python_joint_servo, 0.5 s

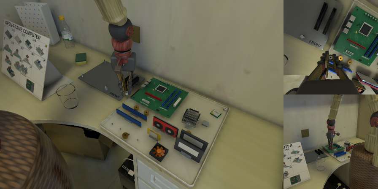R joints 19 26 38 91 0 24 -28, 535 -174 867, 0 0 -100, 17 -99 1, 12. Torso joints 313. Base. Camera -2 -407 1379, 70 21 -68, 29 -96 0
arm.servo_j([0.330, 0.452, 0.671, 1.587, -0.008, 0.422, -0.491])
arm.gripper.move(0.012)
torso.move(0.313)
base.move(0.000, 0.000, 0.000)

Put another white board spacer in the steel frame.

arm.servo_j([0.070, 0.483, 0.636, 1.531, -0.003, 0.492, -0.236])
arm.gripper.move(0.009)
